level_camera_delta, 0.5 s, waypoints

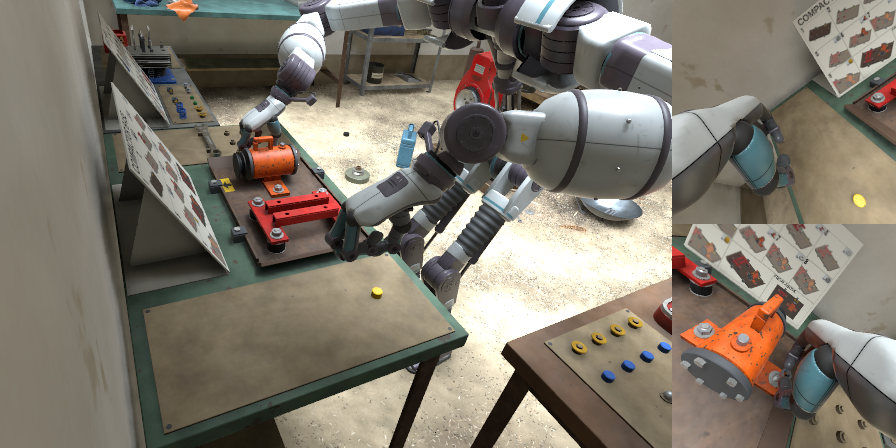R -158 569 1127, 0 100 1, -86 0 -51, 5, tips 24 39 133, 27 74 135, 9 55 81. L 99 436 539, 0 100 0, 93 0 36, 10, tips 24 -37 133, 26 -80 135, 9 -54 93. Base. Camera 608, 7 57 82, 99 -12 0

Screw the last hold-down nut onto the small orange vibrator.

R503505495500500500495t500503499i500498499m500499500 L500500500500500500501t500500500i500500500m500500499 B500500500
